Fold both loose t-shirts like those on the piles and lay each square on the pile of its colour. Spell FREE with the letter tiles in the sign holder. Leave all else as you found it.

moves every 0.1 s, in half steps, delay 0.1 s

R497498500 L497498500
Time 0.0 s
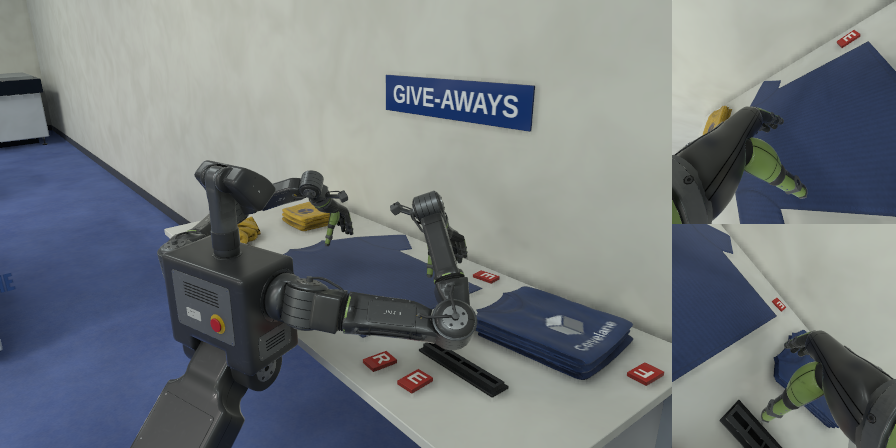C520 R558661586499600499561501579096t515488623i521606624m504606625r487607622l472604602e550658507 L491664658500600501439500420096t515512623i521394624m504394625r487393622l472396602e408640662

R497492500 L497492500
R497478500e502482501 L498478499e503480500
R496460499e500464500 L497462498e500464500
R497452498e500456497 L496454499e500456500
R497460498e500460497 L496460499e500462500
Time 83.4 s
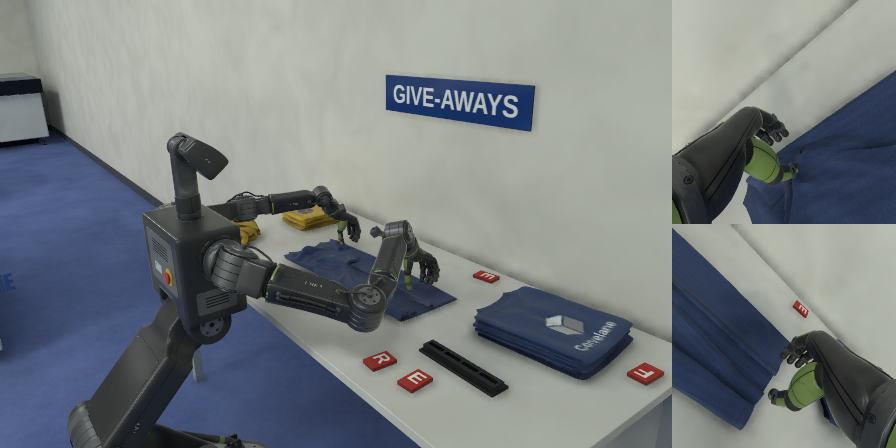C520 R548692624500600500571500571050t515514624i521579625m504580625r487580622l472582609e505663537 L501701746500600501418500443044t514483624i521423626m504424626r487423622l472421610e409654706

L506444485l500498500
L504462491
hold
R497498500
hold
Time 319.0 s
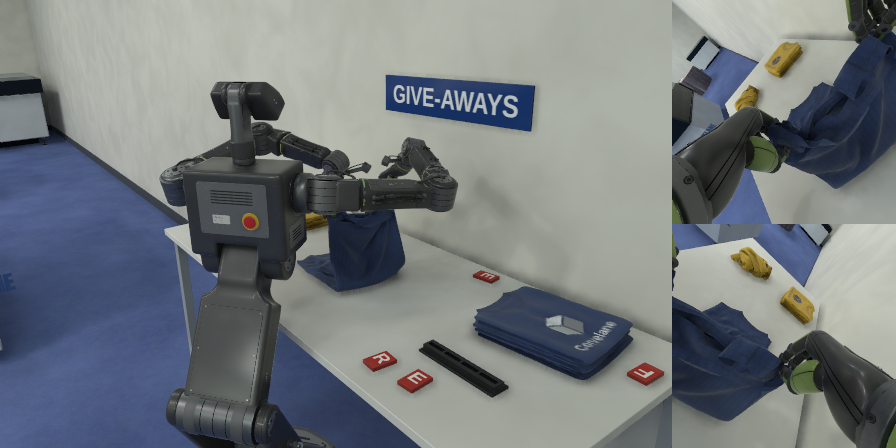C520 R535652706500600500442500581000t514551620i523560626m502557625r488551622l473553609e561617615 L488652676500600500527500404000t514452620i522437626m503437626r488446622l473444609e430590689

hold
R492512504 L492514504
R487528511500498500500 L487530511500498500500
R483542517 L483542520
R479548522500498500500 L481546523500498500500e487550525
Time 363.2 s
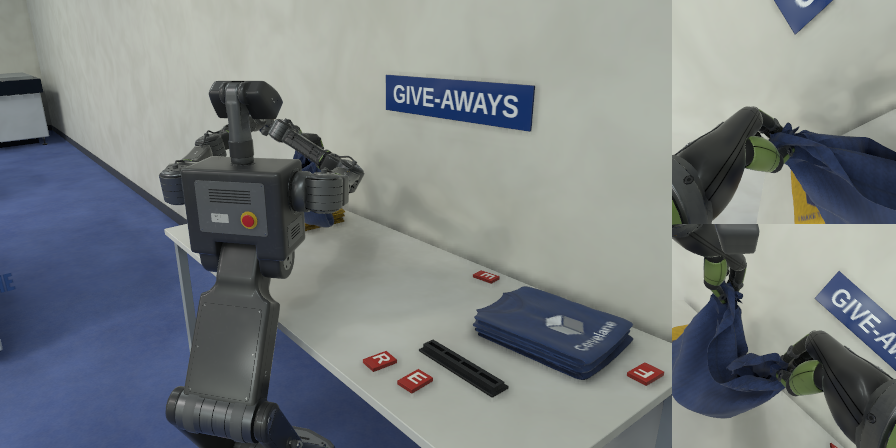C520 R469623753526591533557458571000t516545622i521557626m502553625r488548622l472550610e500620677 L452623802533591526429542443002t522455621i521436627m504440626r487447622l472445609e386601710

L503494490
hold
hold
hold
hold
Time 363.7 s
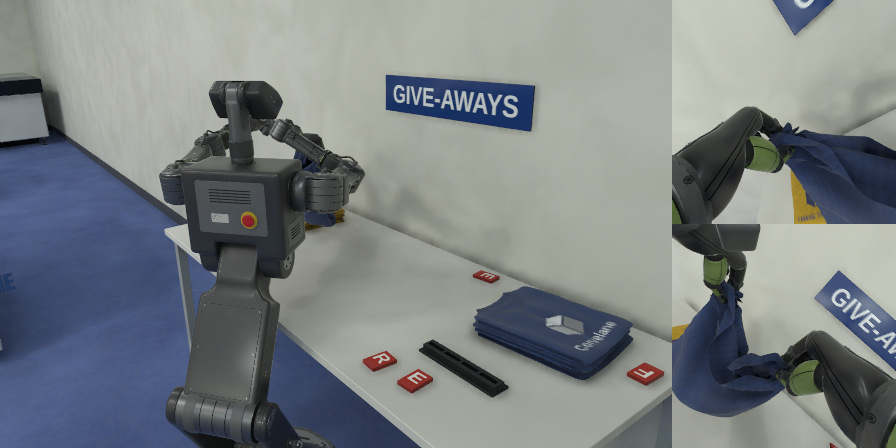C520 R470623752526591533557458571000t516545622i521557626m502553625r488548622l472550610e500620676 L453622802533591526429542443002t522455621i521436627m504440626r487447622l473445609e385601711

hold
R502496497
hold
hold
hold
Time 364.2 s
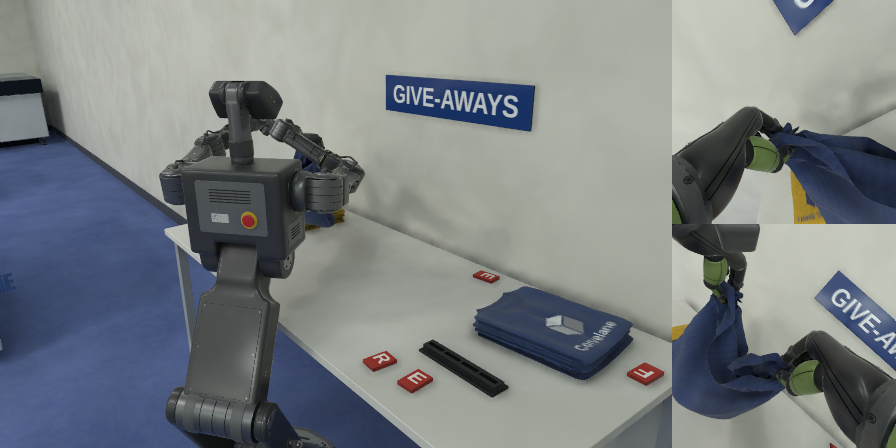C520 R470623753526591533557458571000t516545622i521557626m502553625r488548622l472550610e500620676 L453622802533591526429542443002t522455621i521436627m504440626r487447622l473445609e385601711

hold
hold
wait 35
B500498496
B499490485
B498479468
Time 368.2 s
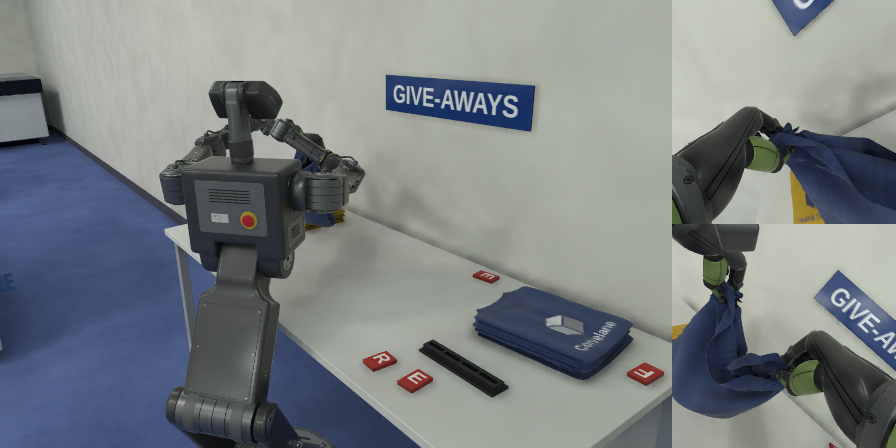C520 R471623752526591533557458570000t516545622i521557626m502553625r488548622l472550610e501620676 L455622802534591526429542444002t522455621i521436627m504440626r487447622l473445609e386601711

R513498492 B498469452
B497462440
B496459435
B496460437
B497465445
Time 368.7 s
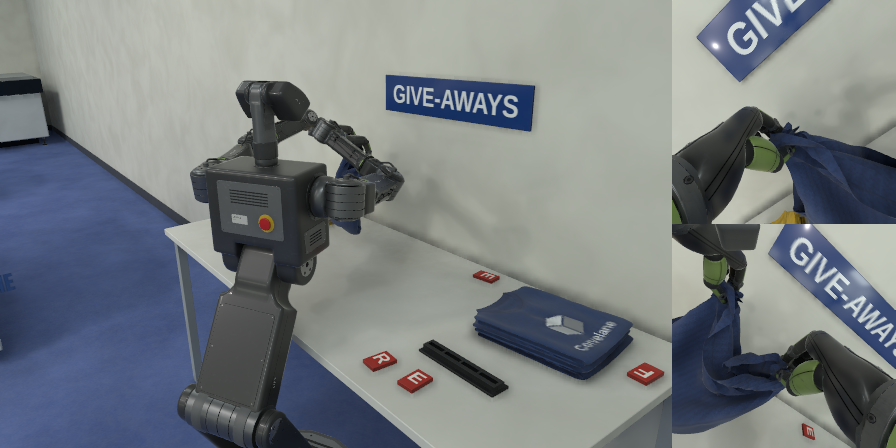C520 R518624732532591527570458557000t516545622i521557626m502553625r488548622l472550610e528621654 L512622784537591519419542459002t522455621i521436627m504440626r487447622l473445609e421601709

L482496497500500497500 B497473458
Li499531487 B498484475
B499495491
B500500498
Li500531486 B500499498
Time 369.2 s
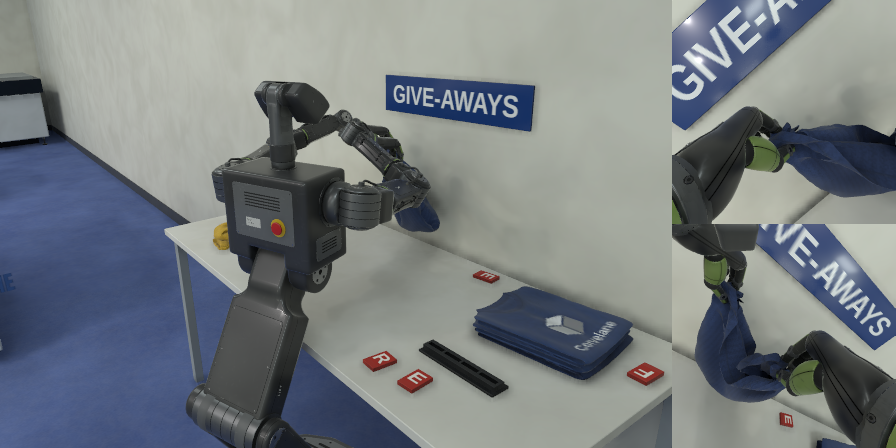C520 R539623717535591524576458549000t516545622i521557626m502553625r488548622l472550610e543620636 L538622769540591515415542468001t523455621i519436627m504441625r487447622l473445609e445601705

L499498494 B500497496
Lt499465477 B500496494
B500495492
B500494491
B500493490
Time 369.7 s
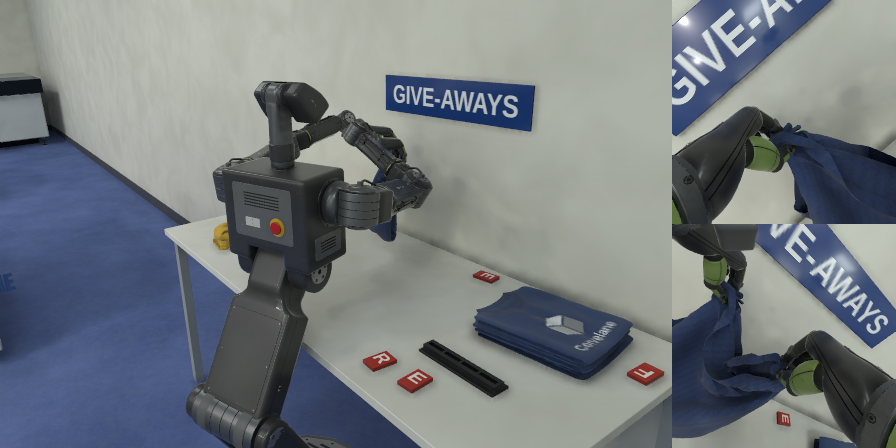C520 R543623715535591523577458548000t516545622i521557626m502553625r488548622l472550610e546620634 L544622767540591513414542470001t523455621i521436627m504441625r487447622l473445609e448601704

B500493489
B499492487
B499491486
B500490485
B500490485
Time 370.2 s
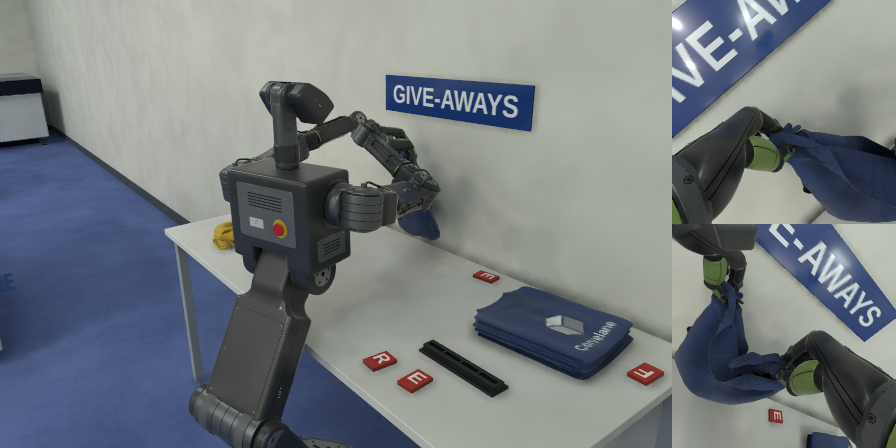C520 R552623708537591521579458544000t516545622i521557626m502553625r488548622l472550610e551620627 L554622760541591511413542474001t523455621i521436627m504441625r487447622l473445609e456601701

B499490484
B499490483
B499489483
B500489483
B500489483
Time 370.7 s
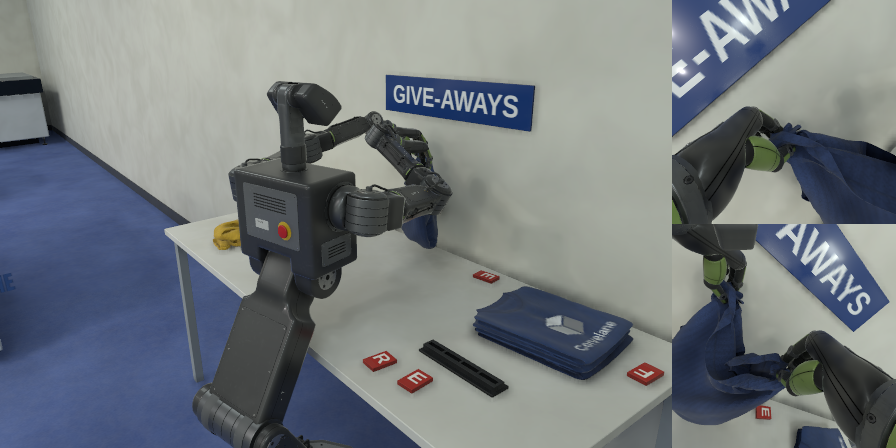C520 R563623698538591519582458539000t516545622i521557626m502553625r488548622l472550610e557620617 L569622750542591509412542479001t524455621i521436627m504441625r487447622l473445609e467601697

B499490483
B499490484
B499490484
B500490485
B500491486
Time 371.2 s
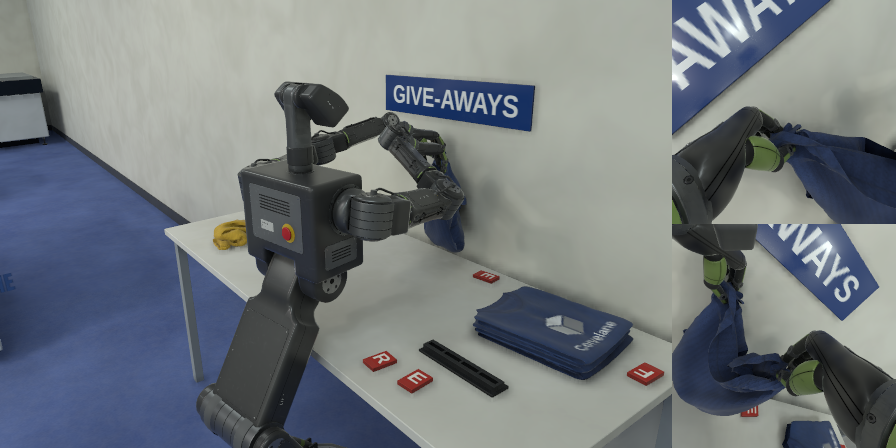C520 R574623687539591517584458534000t516545622i521557626m502553625r488548622l472550610e563620607 L583622739542591506411542485001t524454621i521436627m504441625r487447622l473445609e478601693

B500492487
B499492488
B499493489
B500494490
B500495492
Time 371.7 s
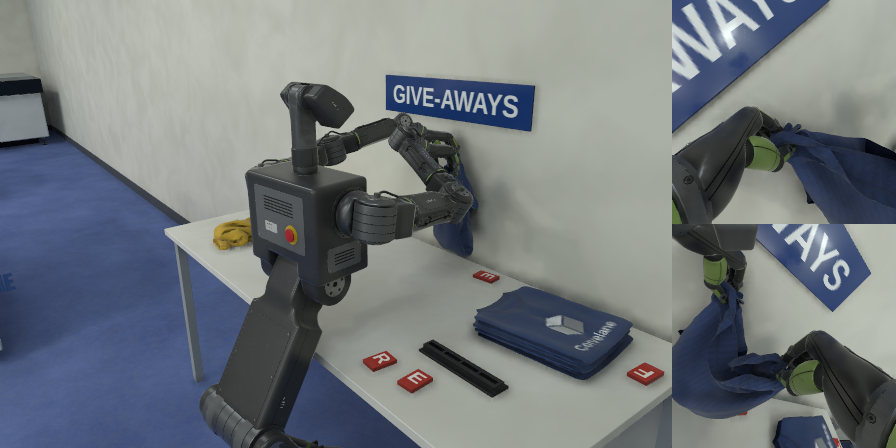C520 R581623679540591515585458530000t516545622i521557626m502553625r488548622l472550610e567620599 L593622730542591504410542489001t524454621i521436627m504441625r487447622l473445609e486601689

B500495493
Lr500501500 B500497495
B500498496
hold
hold
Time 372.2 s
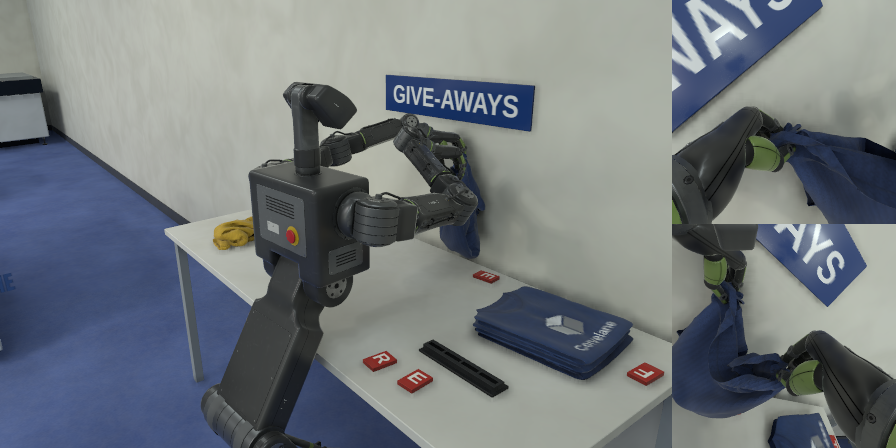C520 R585623675540591514586458528000t516545622i521557626m502553625r488548622l472550610e569620595 L597622726542591503410542491001t524454621i521436627m504441625r487448622l473445609e490601686

B500499499
B500498497
B500497495
B500496494
B499495493
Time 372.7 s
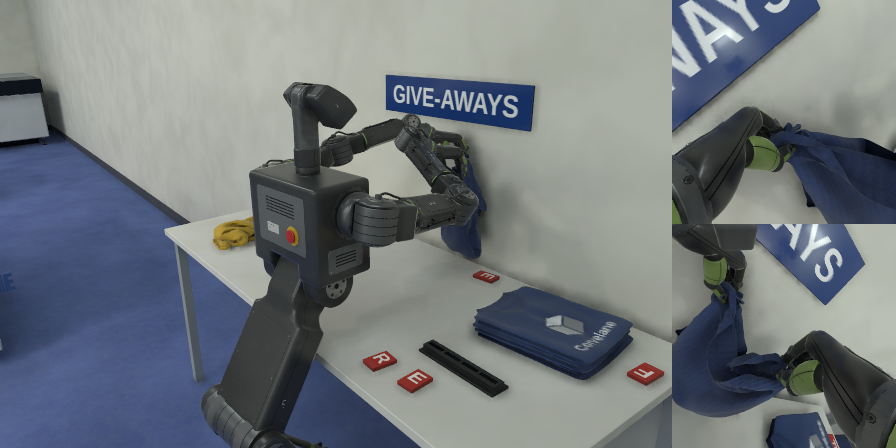C520 R586623673540591513586458527000t516545622i521557626m502553625r488548622l472550610e569620593 L599622724542591503410543492001t524454621i521436627m504441625r487448622l473445609e492601686

B499495493
B500495493
B500496493
B500496493
B500496493
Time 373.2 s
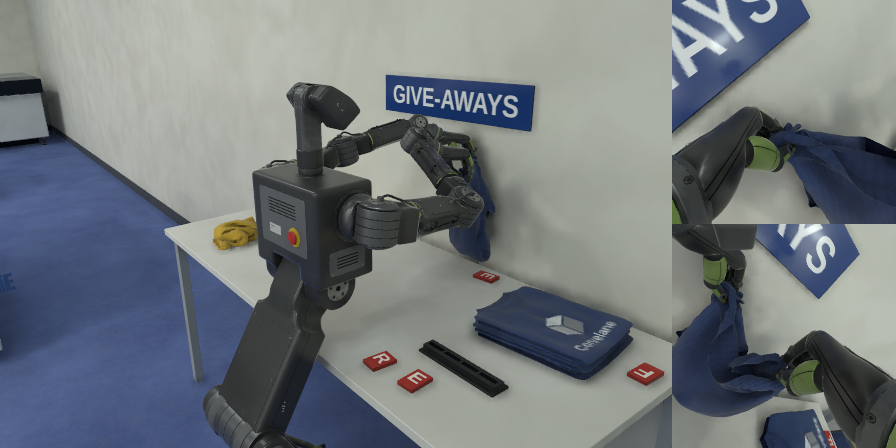C520 R590623668540591513587458525000t516545622i521557626m502553625r488548622l472550610e571620589 L605622718542591502410542494001t524454621i521436627m504441625r487448622l473445609e496601683

B500496494
B500497495
hold
Lt498467479i499530487
hold
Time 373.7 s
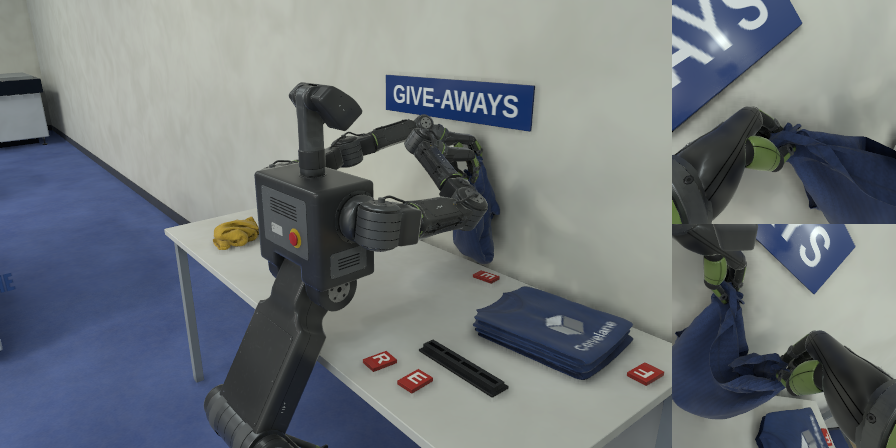C520 R593623665541591512587458524000t516545622i521557626m502553625r488548622l472550610e572620586 L608622714542591501410542496001t524454621i521436627m504441625r487448621l473445609e499601681

Lt496474486i500526490m500510496
Lt495481491i501522492m500507497
Lt493486494i498518494m500506497l500501500
Lt492484494m501507497
hold
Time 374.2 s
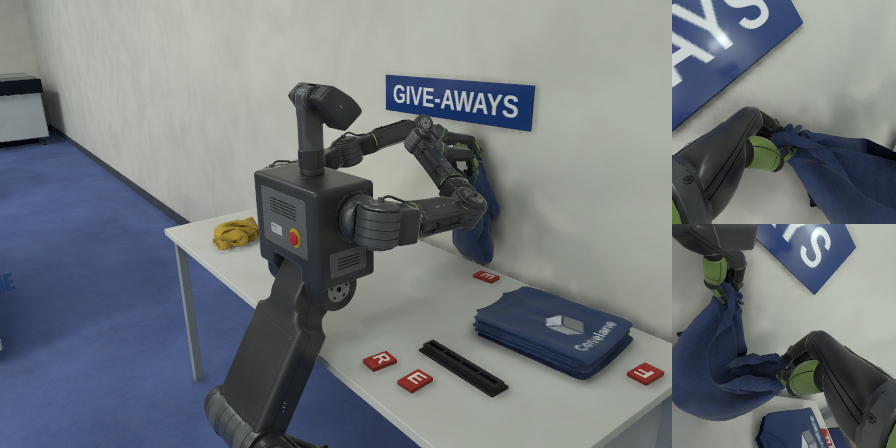C520 R593623665541591512587458524000t516545622i521557626m502553625r488548622l472550610e572620586 L608622715542591501410542496003t524456622i521436627m504442625r487448621l473446609e499601681

hold
hold
hold
hold
hold
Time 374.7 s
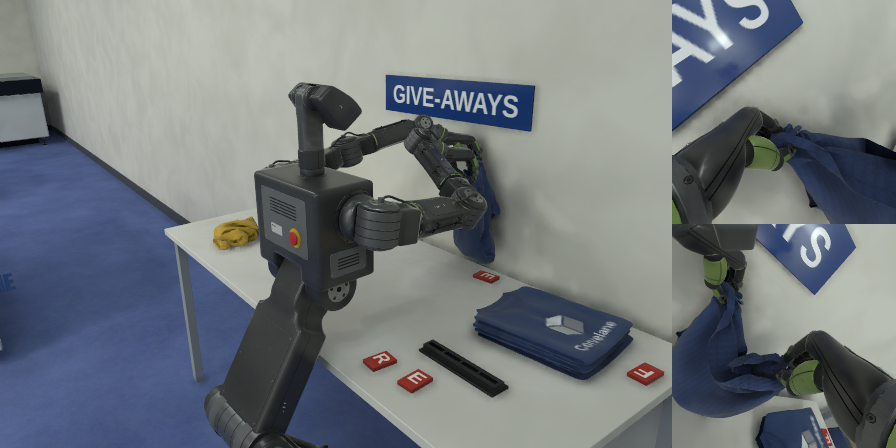C520 R593623665541591512587458524000t516545622i521557626m502553625r488548622l472550610e572620586 L608622715542591501410542496003t524456623i521436627m504441626r487448621l473446609e499601681

hold
hold
hold
hold
hold
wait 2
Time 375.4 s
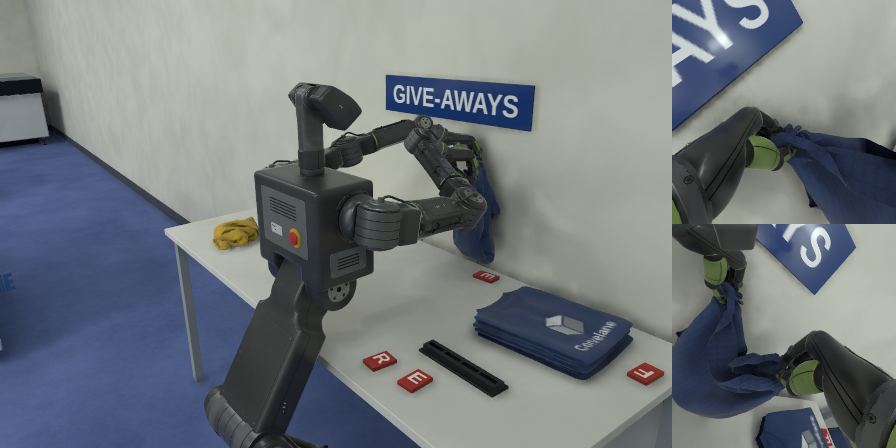C520 R593623665541591512587458524000t516545622i521557626m502553625r488548622l472550610e572620586 L608622715542591501410542496003t524456623i521436627m504441626r487448621l473446609e499601681

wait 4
B500501500
B498505498
B495510495
Lt494482491i499520493 B493516493
Lt494484493i500519494 B491522491
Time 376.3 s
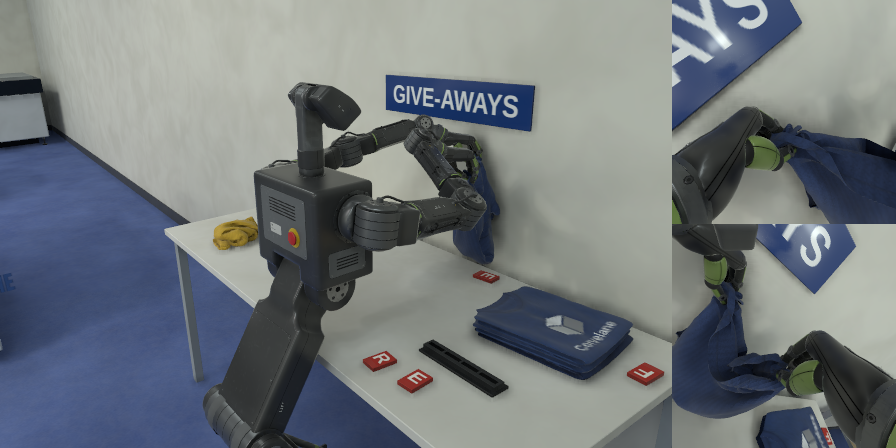C520 R592624665540591512588458523000t516545622i521557626m502553625r488548622l472550610e571620586 L608622714542591501409542496003t524456623i521436627m504441626r487448622l473446609e498601682

Lt494484493i500519494 B488528488
Lt494483492m500507497 B486533486
Lt494481492i499520493 B484538484
Lt495481491m500508497 B482543482
Lt495480490i499521492 B481547480
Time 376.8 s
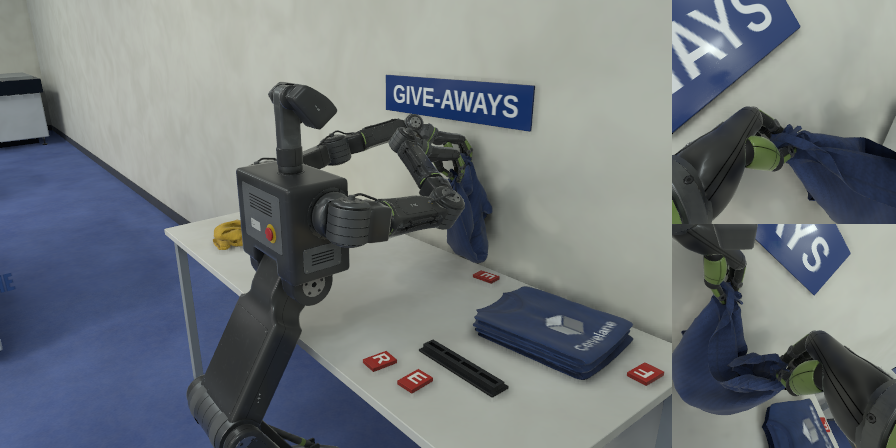C520 R581623668541591510589458519000t516545622i521557626m502553625r488548622l472550610e557620590 L599622717542591499409542500003t524456623i521436627m504441626r487448622l473446609e488601690

Lt495479490m501508496 B479551478
Lt495478489i499522492m501508496 B478555477
Lt495477489 B476557476
Lt495477488i500523492m500508496 B475560475
Lt496476488 B475562474
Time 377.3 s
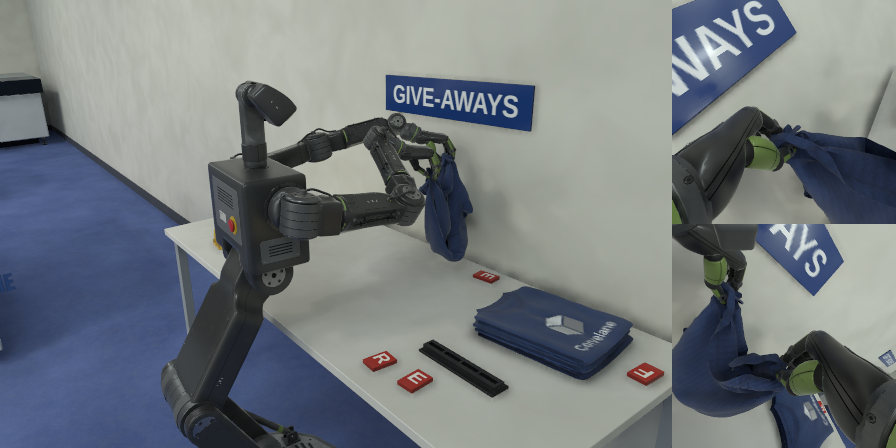C520 R563623675542591506590458512000t516545622i521557626m502553625r488548622l472550610e532620599 L585622722542591495410542508002t524456623i519436627m504442625r487448622l473446609e473601704

Lt496475487i501524491m501509496 B475564473
B474564472
Lt496473486i500525490 B473565472
Lt495473485m501510495 B473565473
Lt496472484i500526489r500501500l500501500 B474564473
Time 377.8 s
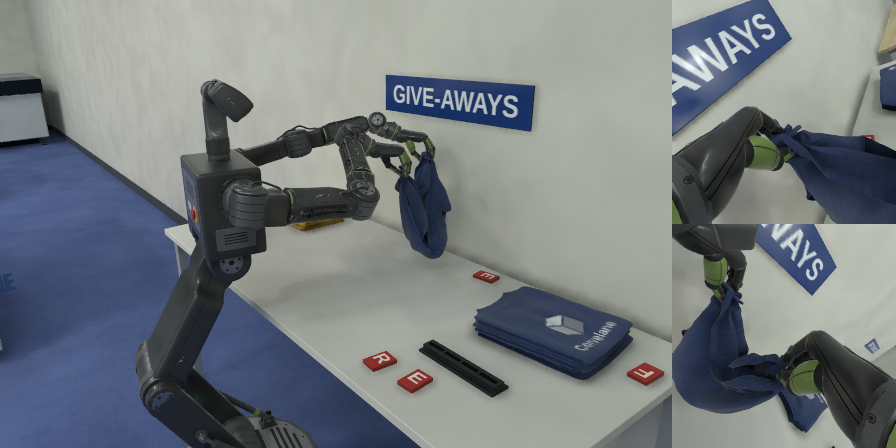C520 R542623686542591502591458502000t516546622i521557626m502553625r488548622l472550610e503620613 L569622730541591491411542517001t525456623i519437627m504443625r487448622l473446609e455601723

Lt496471484 B475563473
Li505526490 B475561474
Lt497467480i505528488m500510495 B476559475
Lt498464476i504531486m500511494 B477556476
Lm501512494 B479552478
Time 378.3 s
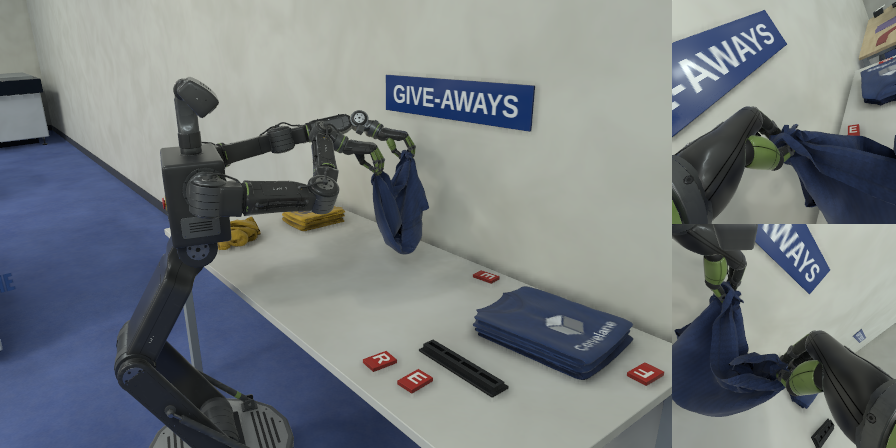C520 R522623698542591498590458493000t516546622i521557626m502553625r488548622l472550610e477620630 L553622740540591487413542526000t524455622i515437626m504444625r487449621l473447609e440601744

B480549480
Lt496464476 B481545481
B483540482
B485535485
B487531487
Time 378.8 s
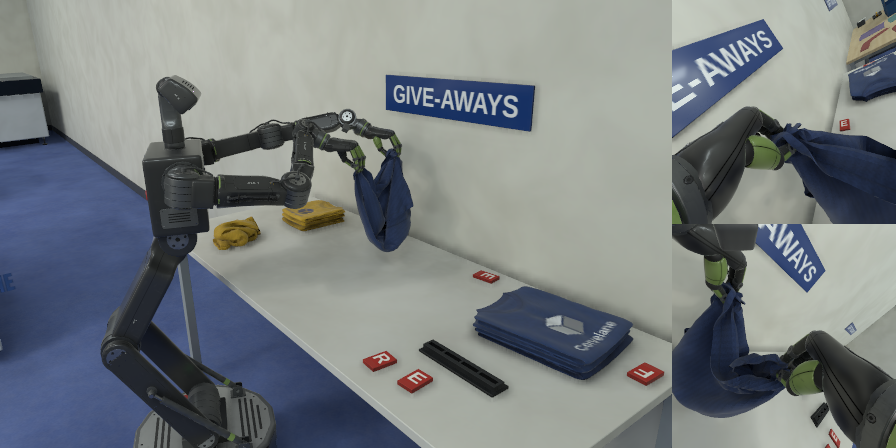C520 R508623709542591494590458487000t516546622i521557626m502553625r488548622l472550610e458620644 L542622748539590484416543533000t527454622i521437627m504444625r487449621l473447609e429601760

L496498495 B490525489
B492519492
B494513495
B497508496
hold
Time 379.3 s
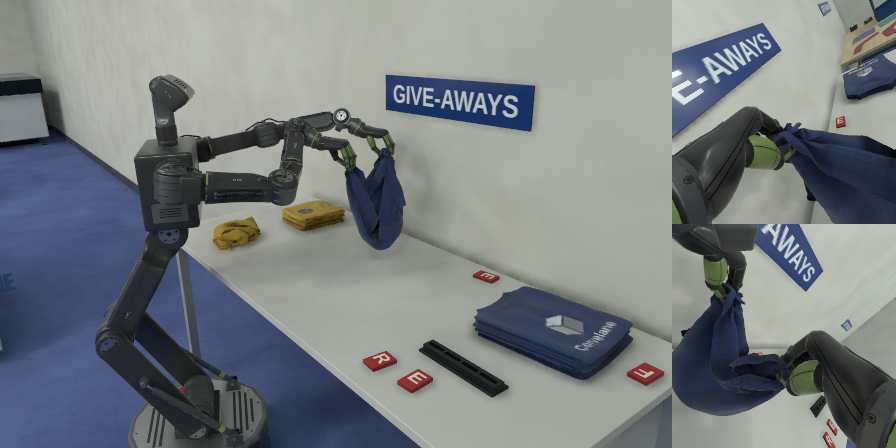C520 R502623714542591493589458483000t516546622i521557626m502553625r488548622l472550610e449620651 L537622752539591482417542536000t527454622i521437627m504444625r487449621l473447609e425601769

hold
hold
hold
hold
hold
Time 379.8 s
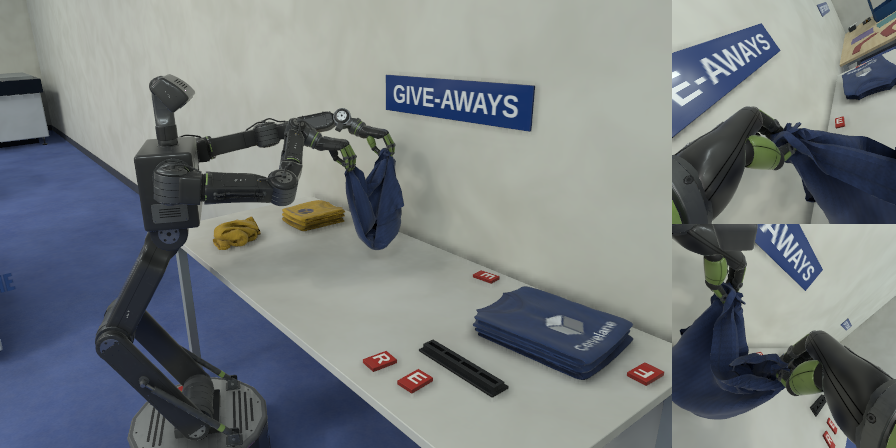C520 R502624714542591493589458483000t516546622i521557626m502553625r488548622l472550610e448620652 L537622752539591483417542536000t527454622i521437627m504444625r487449621l473447609e425601769

hold
hold
hold
hold
hold
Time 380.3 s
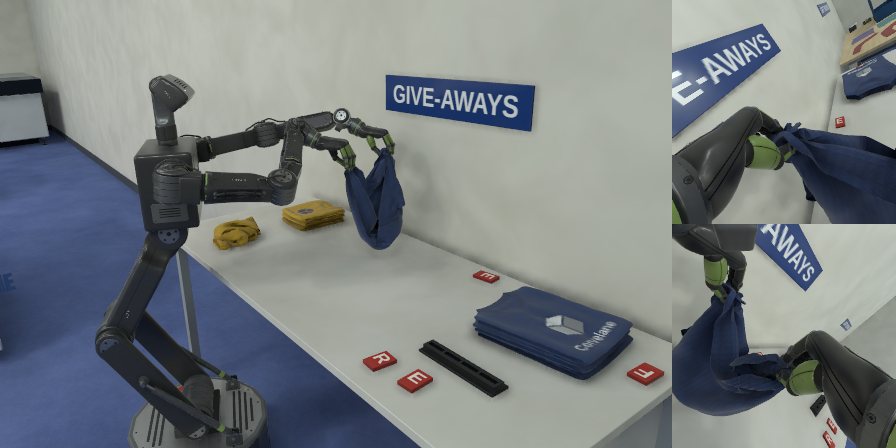C520 R502623714542591493589458483000t516546622i521557626m502553625r488548622l472550610e448620652 L537622752539591482417542536000t527454622i521437627m504444625r487449621l473447609e425601770

hold
hold
hold
hold
hold
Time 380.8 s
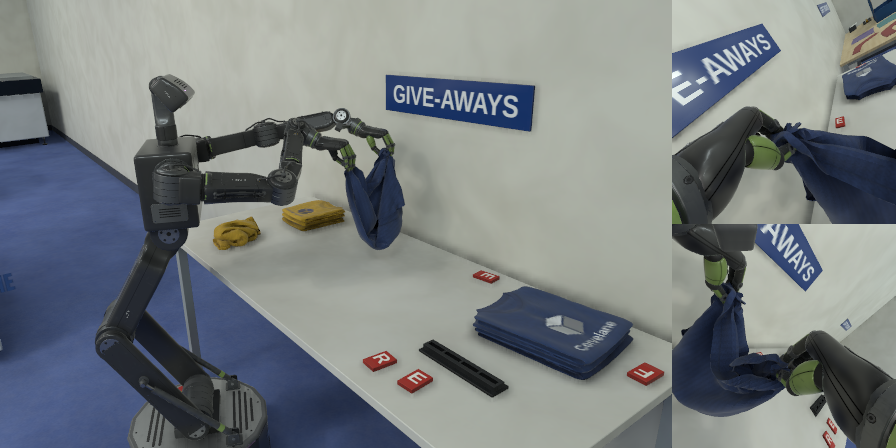C520 R501623714542591493589458483000t516546622i521557626m502553625r488548622l472550610e448620652 L537622752539591482417542536000t527454622i521437627m504444625r487449621l473447609e425601770

hold
hold
hold
hold
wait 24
R495502484 L494502481
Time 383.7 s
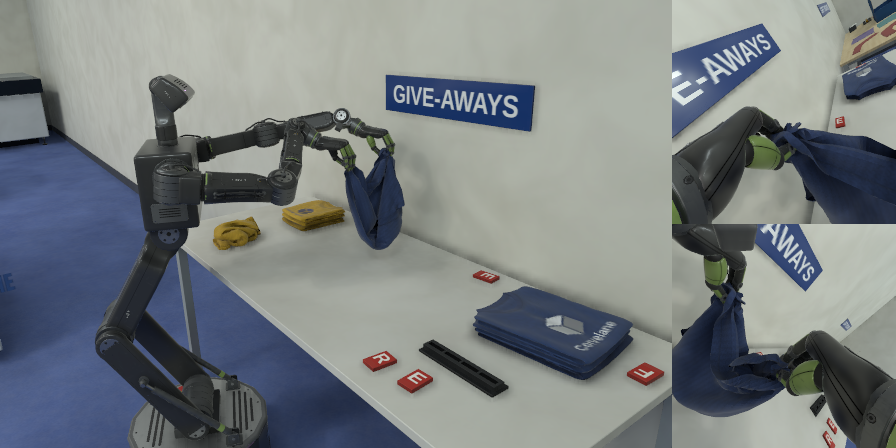C520 R502623714542591493589458483000t516546622i521557626m502553625r488548622l472550610e448620652 L537622752539591482417542536000t527454622i521437627m504444625r487449621l473447609e425601770

R493508470500502500500 L496508465500502500500
R492512457500504500500 L497512450
R492514450 L498514442500504500500
R490516446500502500500 L497516436
R488516442500504500500 L498518432500502500500
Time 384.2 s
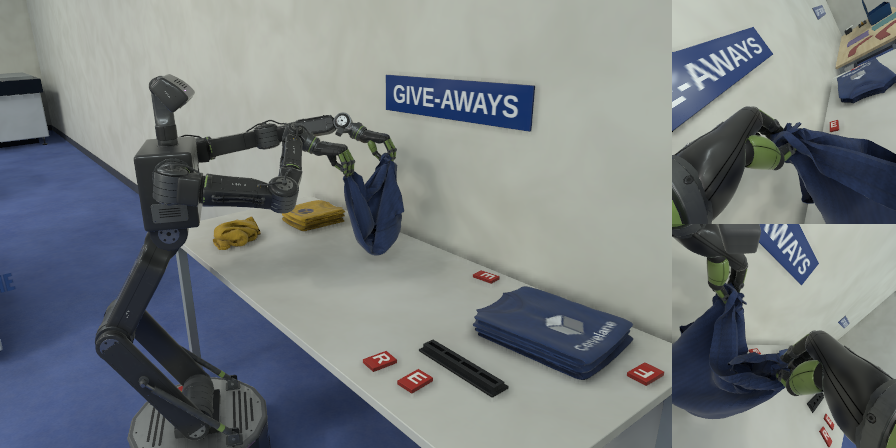C520 R500627705542591492589458482000t516546622i521557626m502553625r488548622l472550610e449624645 L538626742538591482418542538000t527454622i521437627m504444625r487449621l473447609e425603768

R488516442 L498516432501502498500
R488518442 L500518433501504498500
R490522443499502502500e498516449 L499520434
R490522446499504502500 L498522439500502500500
R489524455 L498522449500502500500
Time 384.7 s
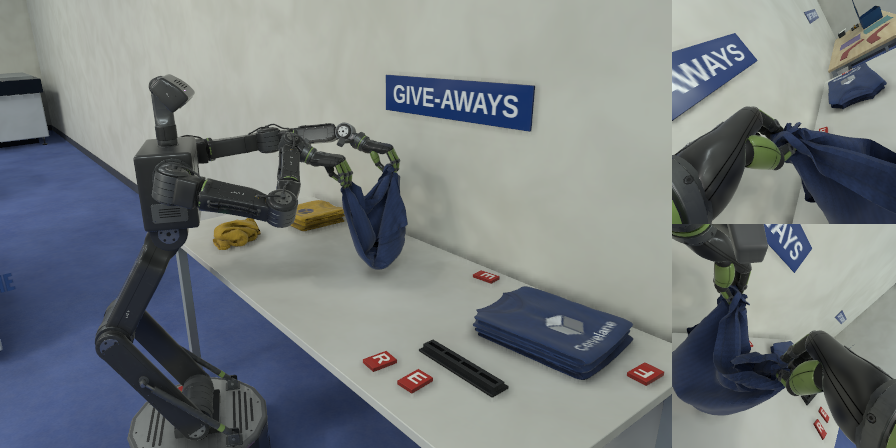C520 R498632690541591491588458479000t516546622i521557626m502553625r488548622l472550610e449630631 L539632724538591481419542540000t528454622i521437627m504444625r487449621l473447609e428605762

R490524463500504500500 L498524456500502500500
R493524472 L495524469500502500500e506510475
R493524482 L494526481500502500500e506512482
R492528494499502502500 L494526495498502499500e503518492
R490532503 L492530504500504500500
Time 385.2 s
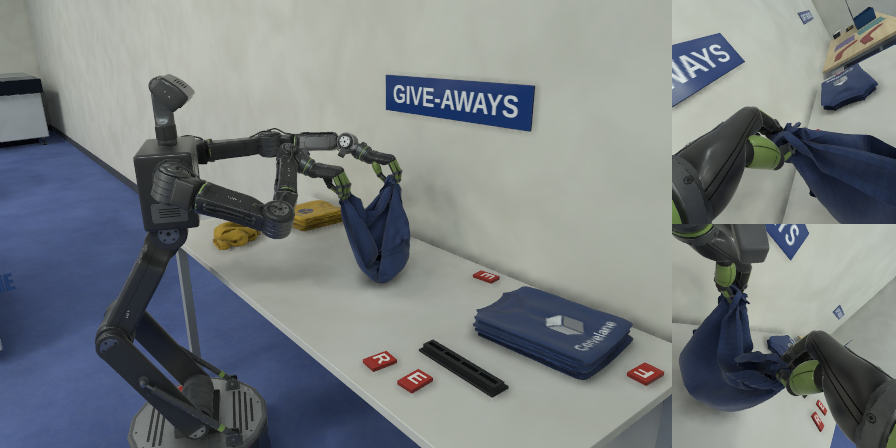C520 R496640681541591490588458478000t516546622i521557626m502553625r488548622l472550610e447636622 L540639715538591481419542542000t528454622i521437627m504444625r487449621l473447609e430608756

R487536511500502500500 L488534513500504500500
R487534515 L487532515
R485538517498502499500 L484538518500502500500
R485538517e493516510 L483536520500504500500
R483536517500502500500e493514510 L481536519
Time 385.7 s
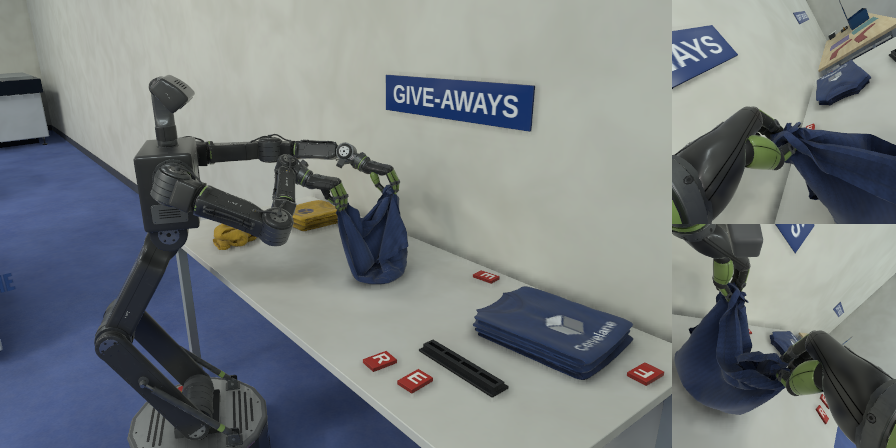C520 R493650685541591489587458476000t516546622i521557626m502553625r488548622l472550610e445642623 L537650718537591480421542544000t528454622i521437627m504445625r487449621l473447609e429614760

R481534519 L480532520
R479534525 L475532524500502500500
R477534528 L474530528
R475532531 L473530530
R475532531 L470530530500502500500
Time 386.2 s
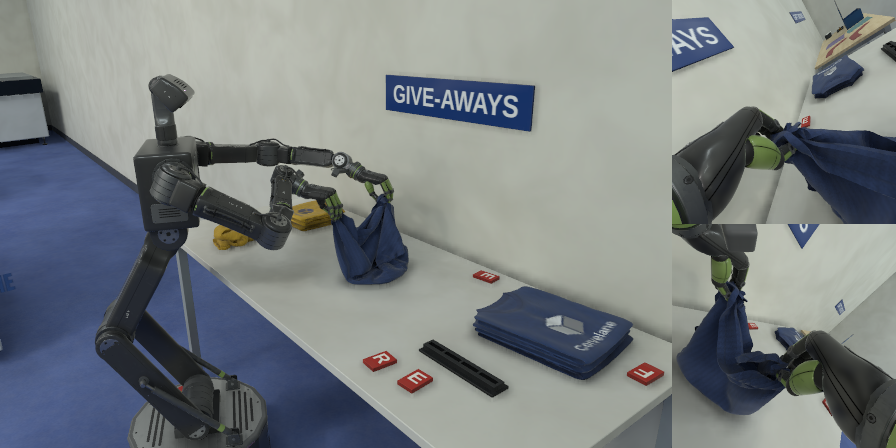C520 R488660691541591489587458476000t516546622i521557626m502553625r488548622l472550610e443646628 L533659725537591479422542546000t528454622i521437627m504445625r487450621l473447609e425619768

R474532533 L469532532
R472532531 L471530533500502500500
R471532533 L471530533
R472532534e482526534 L471530533
R474532533e481528533 L471532533500502500500
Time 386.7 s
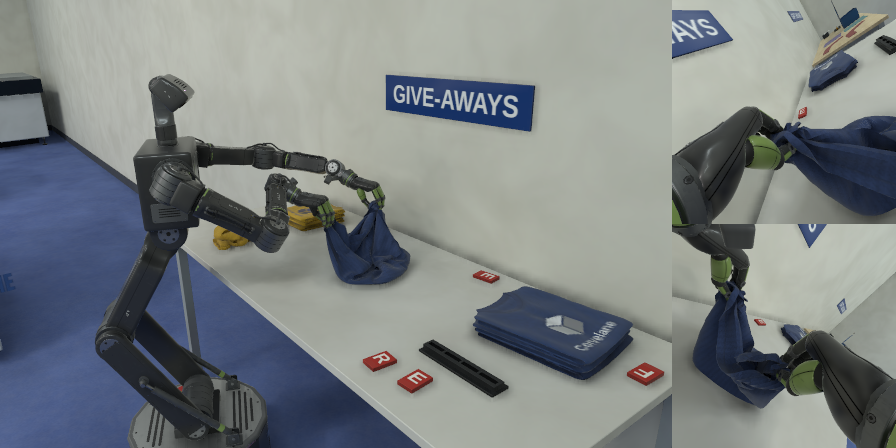C520 R481669700541591489587458476000t516546622i521557626m502553625r488548622l472550610e440652636 L525668734537591479422542547000t528454622i521437627m504445625r487450621l473447609e419625779

R473532530e481522529 L472532531
R474534528502500501500 L474532528500504503500
R475534527500498503500 L475532527
R477534525500498503500 L478534526500504503500
R477534525 L478534526502504501500e487520508
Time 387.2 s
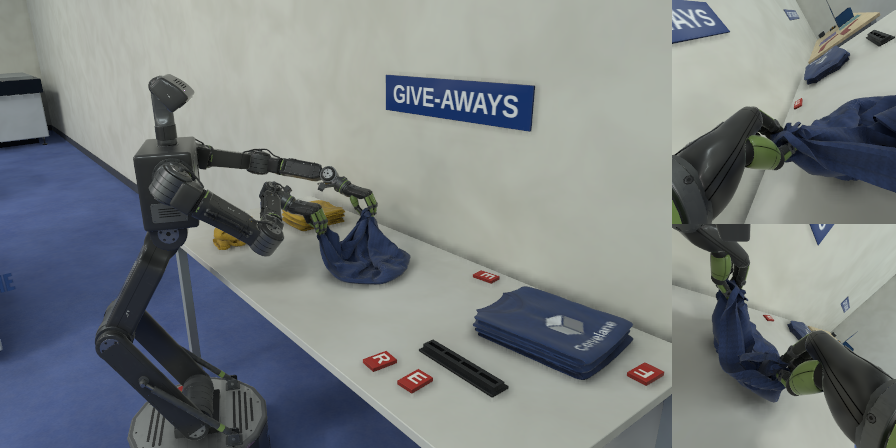C520 R474679709540591489588459476000t516546622i521557626m502553625r488548622l472550610e435658643 L519678743535591478423541549000t528454622i521437627m504445625r487450621l473447609e413632785

R475536524502500504500 L477534528503504502500
R474536525 L477534528
R475536527e492502524 L478534526500504503500
R475534527502498501500e499494522 L477536528502504504500
R475532527502498504500e492498524 L476534529503504502500
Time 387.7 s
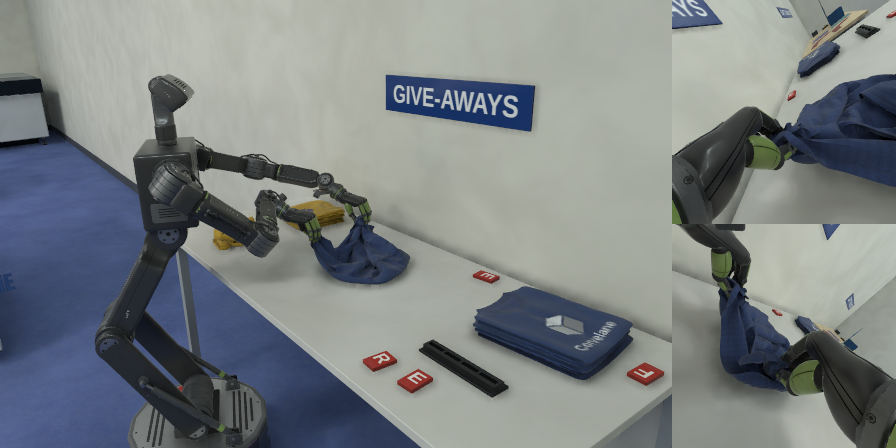C520 R468689716538592490589461476000t516546622i521557626m502553625r488548622l472550610e431661650 L513688751532592478424539552000t528454622i521437627m504445625r487450621l473447609e409637788

R475534527e483508527 L476532529
R473536530500498503500e477512531 L474534533500502503500
R471538533500498503500e475512534 L470536535502504504500
R468536536502498504500 L471536536503504502500
R468536536 L470536535503504502500
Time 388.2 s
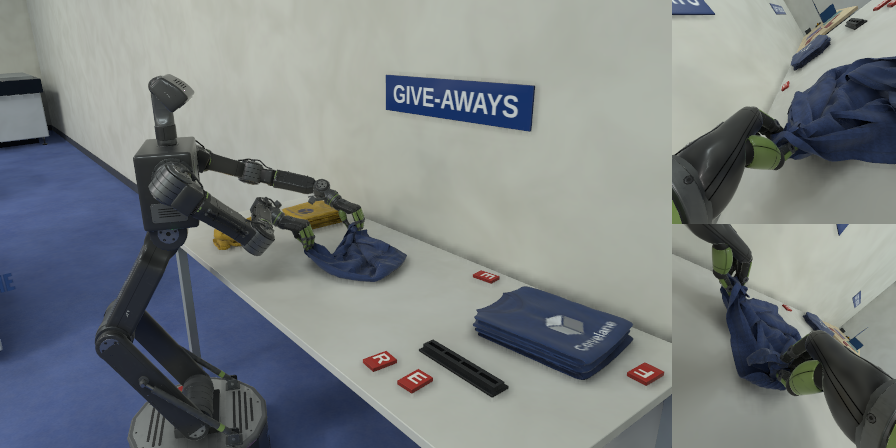C520 R461699725535593491590464477000t516546622i521557626m502553625r488548622l472550610e426663657 L506698760529593479425536555000t528454622i521437627m504445625r487450621l473447609e404643790

R473530530502498504500 L473530530
R482522521 L479522522502502504500
R490512510 L487512511
hold
hold
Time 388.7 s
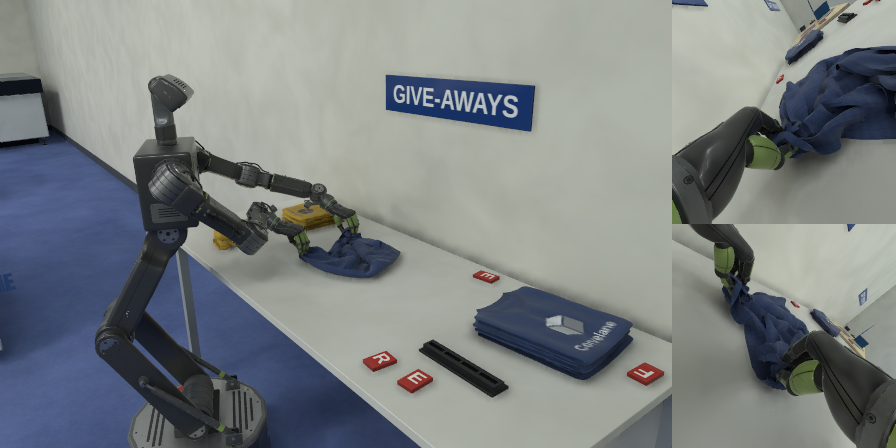C520 R456706732533594492591466478000t516546622i521557626m502553625r488548622l472550610e420665663 L501705767527594479425534557000t528454622i521437627m504445625r487450621l473447609e400646791

hold
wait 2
L500498500
R498498499
hold
L498496499
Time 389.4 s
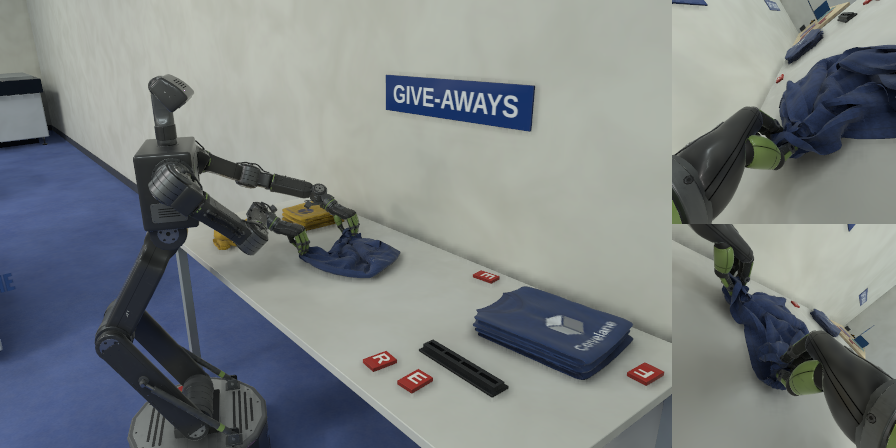C520 R456706732533594492591466478000t516546622i521557626m502553625r488548622l472550610e420665663 L502705767527594479425534557000t528454622i521437627m504445625r487450621l473447609e401647790

hold
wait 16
Rt505535478i498472486m503490494 L497496498501500498500t494466478i499530487m500510495
R497496498t503521489i498482492m502495497r500505500l500504500 Lt491479489i499522492m500505497r500496500l499497500
Rt500500499i499495497m501502499r500508500l500508500 L497496500t488500500i501510497m500499500r500492500l500493500
R497496500t499488502i501502499m501506500r500510500l500509500 L497496500t488513503i502502499m501494501r500491500l500492500
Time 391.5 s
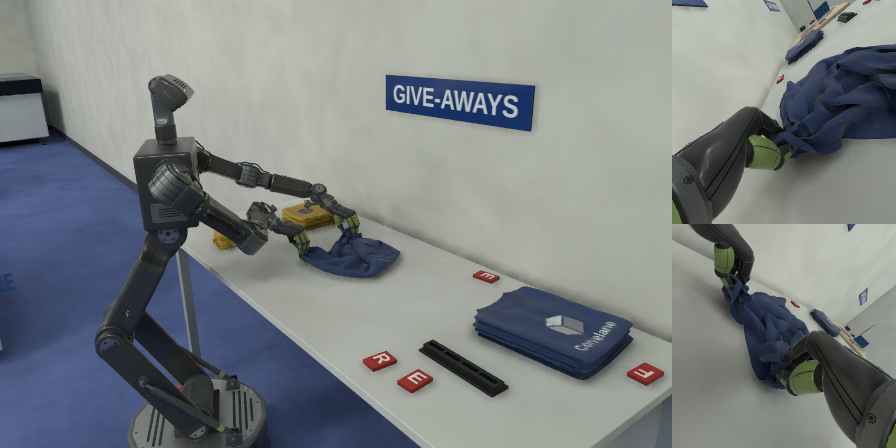C520 R456705732533594493591466478000t516546622i520558626m503554625r488550622l472552610e420665664 L502705767528594480425534557000t527455622i519437627m504444625r488448621l472445609e401647791

R497496500t499484503i502504499m501508501r500508499l500510500 L497494500t486514502i502501498m501494500r500490501l500493500
R497494500t499485503i501506500m501508501r500508500 L496494499t489510500m500495500r500491501l500495500
R498494499t500492501i500506500r500507500l500506500 L496494499t494509499i500498499m500495500l500495500
R498494499t500496500i500505500m500504500r500507500l500506500 L496494499t497509499i500495499m500493499r500495500l500494500
R498494499m500503500 L496492499t502503500m500496500l500495500
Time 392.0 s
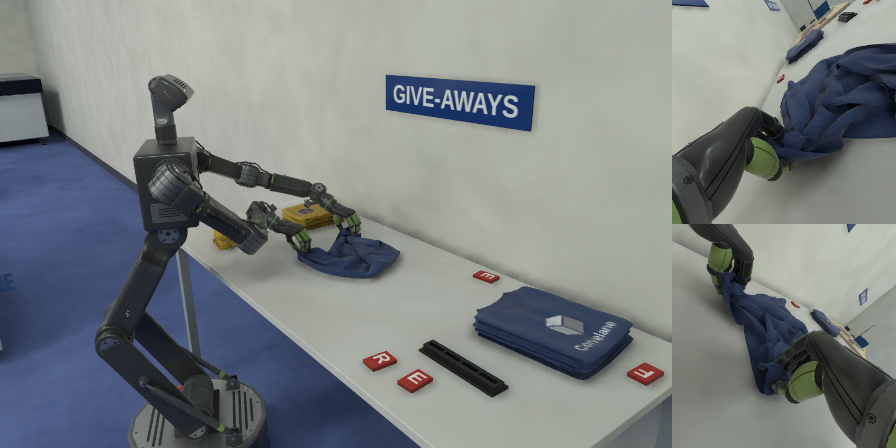C520 R456705732533594492591466478021t515528625i521564625m504564626r488564621l472565610e420665664 L501704768527594480425534557023t511473624i521436625m504435625r488435622l472435609e400646791

R497492500t500496500i500504500m500504500r500505500l500505500 L496492499t503501500i500495500m500497500r500496500l500495500
Rm500504500 L496492502t503499500
R497492498t500495500i500504500m500504500r500504500l500505500 L496490502t502502500i500496501m500497500r500496500l500495500
R500488497499498504500i500504500m500503500r500503500 L496486502502496504500m500497500
R501482496501494508500t500496500i500505500m500504500r500504500l500504500 L493482502504492508500t501505500i500496500m500495500r500495500l500495500
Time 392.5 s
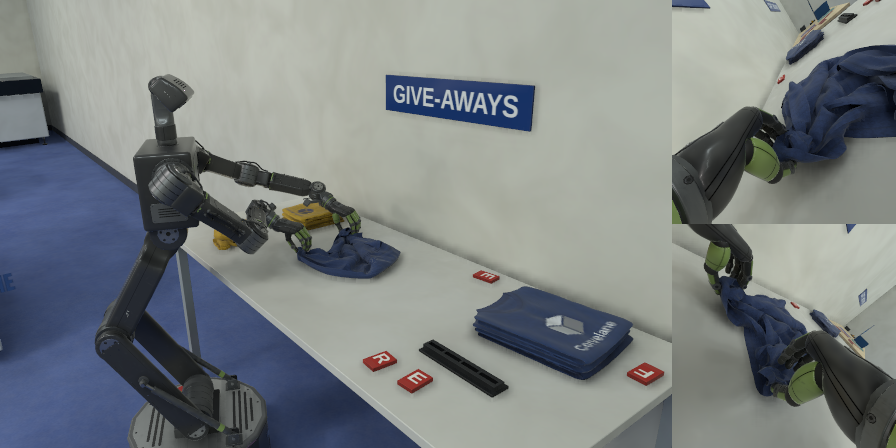C520 R455703733533594492592466478032t514523625i521570625m504570626r488571621l472573610e420665664 L501703768527594480425534557032t515477624i521429625m504430625r488429622l472427609e399646792

R501476496503492510500t501497500m500504500r500504500l500503500 L492474501504488508500r500497500
R501470496501492508500t501495500i500504500m500505500r500505500l500504500e527480490 L489468502505488506500t500505500i500495500m500496500r500495500l500496500
R500462497501492508500i500503500l500504499e538466493 L489462505505490506500m500497500r500497500
R501458496501492508500t500495500i500504500m500504500r500504500l500505499e538464493 L488458506504490508500t500505500i500495500m500496500r500496500l500496500
R501458496503492510500i500504500m500503500r500503500e535464493 L488456503506490509500r500497500
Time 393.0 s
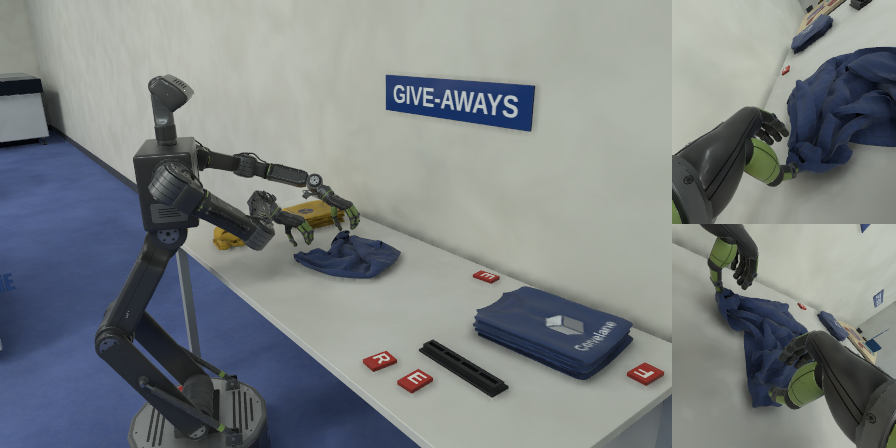C520 R456696732525597496595474484044t515517625i521576625m504577626r488577621l472579609e426661662 L498696770522597486418526550045t515483624i521423625m504423625r487423622l472421609e397638798

R501456496503494510500t500495500i500505500m500504500r500504500l500504500e535460493 L487454501506490509500t500505500i500496500m500495500r500495500l500495500e499448519
R501456496501494508500m500504500r500504500e532458494 L488454499504488508500e499450514
R502456494501490508500l500502500e532458491 L488456499504488508500i500498500
R505456489500486510500e536454482 L488458496504486508500
R512456484498482509500t500499500i500501500l501501500e540448472 L486458492503484510500
